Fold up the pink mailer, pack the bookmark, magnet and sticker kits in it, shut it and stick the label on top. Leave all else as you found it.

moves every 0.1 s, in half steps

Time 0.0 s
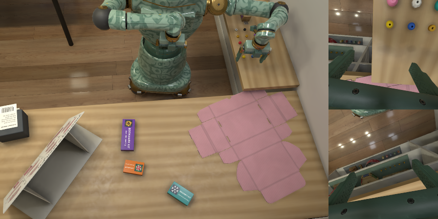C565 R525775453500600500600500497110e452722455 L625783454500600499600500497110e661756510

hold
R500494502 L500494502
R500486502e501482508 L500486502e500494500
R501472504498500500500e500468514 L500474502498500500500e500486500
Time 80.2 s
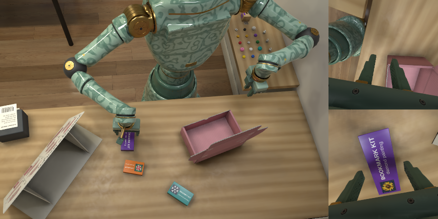C565 R478800358499600500400499501079e426744408 L611766399500600500521500402030e666726443

R499542504
R498528502500500500496
R500514500
R500506500498500500496
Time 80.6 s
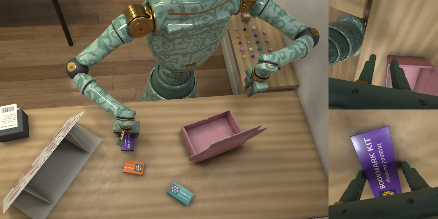C565 R478807359499600500400499501071e426748409 L611766399500600500521500402030e666726443

hold
R500498502500500500495
hold
R500498500500500500496
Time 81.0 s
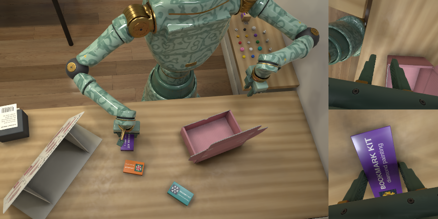C565 R478807359499600500400499501062e426748409 L611766399500600500521500402030e666726443

hold
R500500500500500500496
hold
R500500502500500500496
hold
R500500502500500500505
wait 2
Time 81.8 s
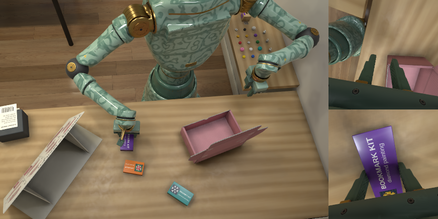C565 R478807359499600500400499501057e426748409 L611766399500600500521500402030e666726443

R500454500
R506412497500504500500
R518406487500518500500
R535426477500536500500
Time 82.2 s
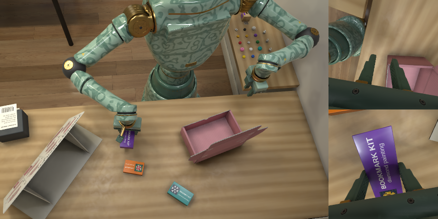C565 R481792357499600500401499510057e425741405 L611766400500600500521500402030e666726443

R557450464500558500500
R574468453498574500500
R582476450498580500500
R582478452498580500500
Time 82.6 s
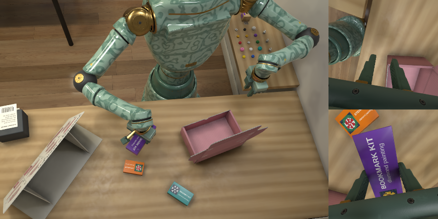C565 R496785348499600500420499559057e437743392 L611766399500600500521500402030e666726443

R585480458496576501500
R590482467496568501500
R596486480498556500500e580500452
R600490494498542500500
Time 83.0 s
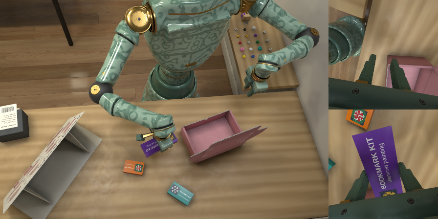C565 R513782342499600500451499587057e454742380 L611766399500600500521500402030e666726443

R609494511498528500500
R614496522498516498500
R618498532
R620500538500502498500e597506484
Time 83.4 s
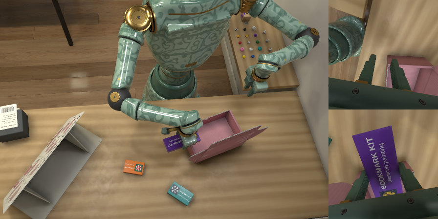C565 R541782347499600500464500593057e472742373 L611766399500600500521500402030e666726443

R621500541e604506491
R619504542e605504497
R608512537e598506506
R593524531e585514514
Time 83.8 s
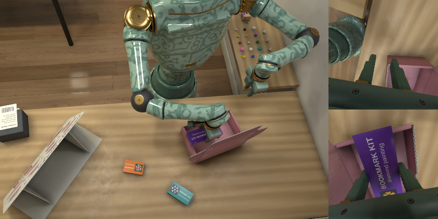C565 R565784355499600500464499593057e495743373 L611766399500600500521500402030e666726443

R568542525e564528521
R543562516
R521576509
R511580505498500500500
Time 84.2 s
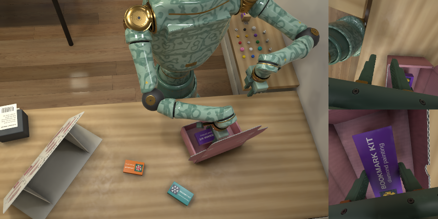C565 R574797358499600500464499593057e505750378 L611766399500600500521500402030e666726443

R502570502
R498554500
R496532501
hold
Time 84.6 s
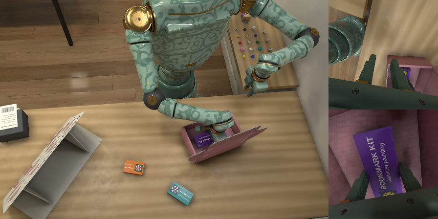C565 R574806358499600499465500594057e506755381 L611766399500600500521500402030e666726443

R498504500
hold
R498504500500500500490
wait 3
R498504500500500500516
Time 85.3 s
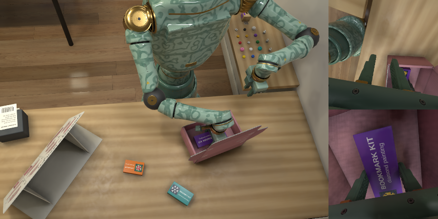C565 R574806358499600499465500594056e506755381 L611766399500600500521500402030e666726443

hold
hold
R498500500
R498492500
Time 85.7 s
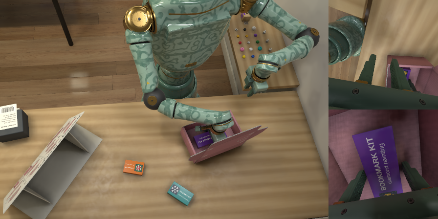C565 R574807358499600499465500594072e506755382 L611766399500600500521500402030e666726443

R500456500
R500416500
R498398498
R487404496502500498500
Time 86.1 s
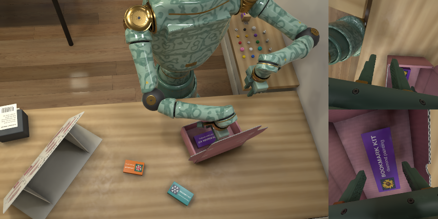C565 R574793358499600499464501593072e505748377 L611766399500600500521500402030e666726443

R458428486503500495500
R424456476505500491503
R397478468507500489500e394508493
R382490464506500487500e384518506
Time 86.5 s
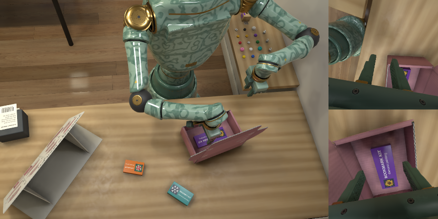C565 R563782354504600501464501593075e490745373 L611766399500600500521500402030e666726443

R375496461506500487500e381514515
R375498461506500487500e386508522
R381498460506502487500e399506526
R391498457506506487503e415502528
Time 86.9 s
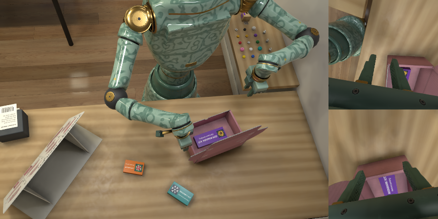C565 R535781345516599505465501594075e466747377 L611766399500600500521500402030e666726443

R412500448504514485500e441502525
R439502438502524484500e466506517
R469508426500538484500
R494510412497548482503
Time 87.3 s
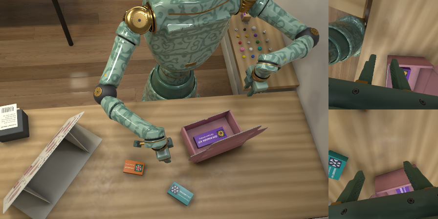C565 R521782331528596504481502598078e458748381 L611766399500600500521500402030e666726443

R524512400495560482500
R545514391495570480500
R558516385495574478500
R559520389493572481503
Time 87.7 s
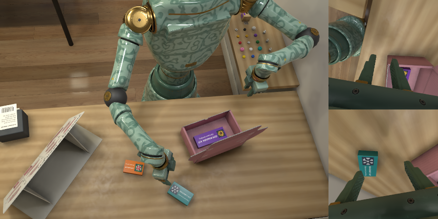C565 R528785308540591486529502596081e470750378 L611766399500600500521500402030e666726443

R545540417494556487500
R528554452495534493500
R513540480495516497500
R505514495
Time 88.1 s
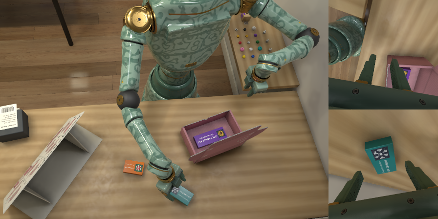C565 R534794296541587473555500584084e480751376 L611766399500600500521500402030e666726443

hold
hold
hold
R500500500
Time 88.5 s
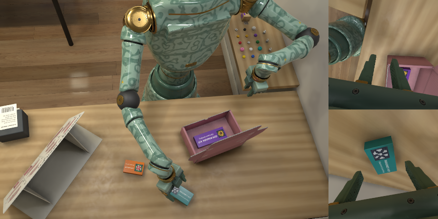C565 R535794296541587472555501584084e480751376 L611766399500600500521500402030e666726443

R505512495500500500496
R516534486
R518550483500500500496
R511550490
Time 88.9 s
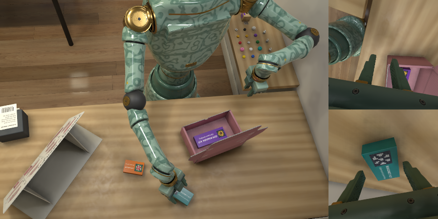C565 R537802293541587473555501584076e486750375 L611766399500600500521500402030e666726443

R502538498500500500496
R498524500
R500510500498500500496
hold
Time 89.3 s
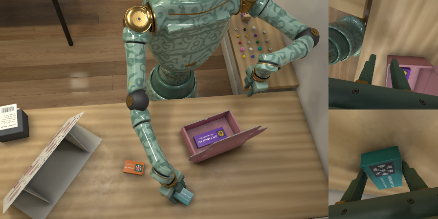C565 R538807293541587472555501584068e490750376 L611766399500600500521500402030e666726443

R500500502500500500496
hold
R498500500500500500496
hold
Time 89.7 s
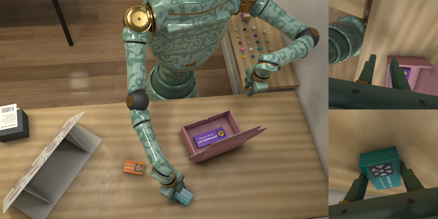C565 R538807293541587472555501584060e490750376 L611766399500600500521500402030e666726443

R498498500500500500496
hold
R500498500500500500496
hold
R502500502500500500496
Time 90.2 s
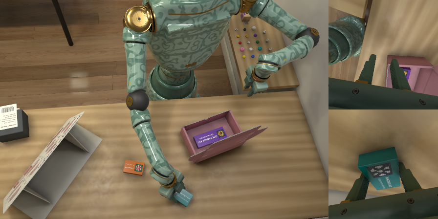C565 R537807293541587473555501584055e490750376 L611766399500600500521500402030e666726443

hold
R500500502500500500505
hold
hold
R500454502
